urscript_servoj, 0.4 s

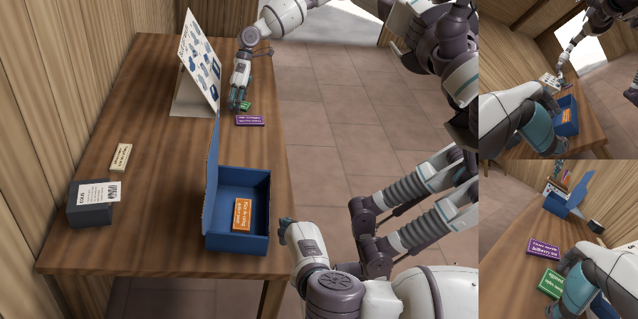R joints 124 74 -119 102 124 -41 -65, 631 -383 800, 1 2 -100, 35 94 2, 76, tips 22 10 153, 30 105 155, 6 106 154. L joints 95 92 -73 100 149 -71 -86, 543 468 993, 3 -37 -93, -16 91 -37, 54, tips 21 -21 154, 30 -95 155, 6 -95 155. Torso joints 412. Base. Camera 714 922 1673, -6 -74 -67, -100 2 7
servoj([2.1573, 1.2891, -2.0825, 1.7760, 2.1639, -0.7212, -1.1350]) # right
rq_move(93) # right
set_thumb([0.022, 0.010, 0.153]) # right
set_index([0.030, 0.105, 0.155]) # right
set_middle([0.006, 0.106, 0.154]) # right
servoj([1.6510, 1.6003, -1.2732, 1.7520, 2.6005, -1.2467, -1.4950]) # left
rq_move(140) # left
set_thumb([0.021, -0.021, 0.154]) # left
set_index([0.030, -0.095, 0.155]) # left
set_middle([0.006, -0.095, 0.155]) # left
set_torso([0.412])
set_base([0.000, 0.000, 0.0000])

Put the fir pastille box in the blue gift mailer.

servoj([2.1507, 1.2908, -2.0779, 1.7739, 2.1767, -0.7182, -1.1492]) # right
rq_move(146) # right
set_thumb([0.022, 0.023, 0.153]) # right
set_index([0.030, 0.091, 0.155]) # right
set_middle([0.006, 0.092, 0.154]) # right
servoj([1.6512, 1.5996, -1.2729, 1.7511, 2.6003, -1.2471, -1.4947]) # left
rq_move(139) # left
set_thumb([0.021, -0.021, 0.153]) # left
set_base([0.000, 0.000, -0.0003])
